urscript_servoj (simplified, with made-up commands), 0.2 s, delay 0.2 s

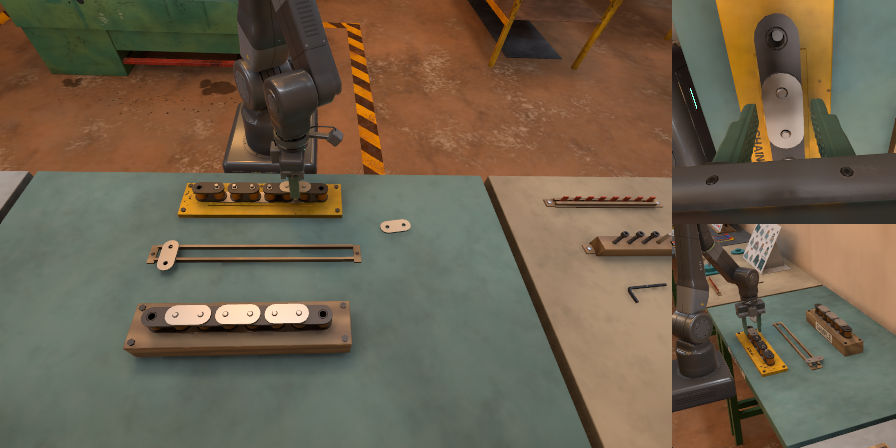R joints -33 15 126 0 39 -58, 307 84 64, 0 0 -100, 100 1 0, 45. Torso joints 441. Base. Camera 837 141 626, -60 5 -80, 2 100 5
servoj([-0.5793, 0.2701, 2.1968, 0.0020, 0.6755, -1.0060])
rq_move(150)
set_torso([0.441])
set_base([0.000, 0.000, 0.0000])

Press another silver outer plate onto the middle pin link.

servoj([-0.6077, 0.2051, 2.1444, 0.0016, 0.7943, -0.9855])
set_base([0.000, 0.000, 0.0001])
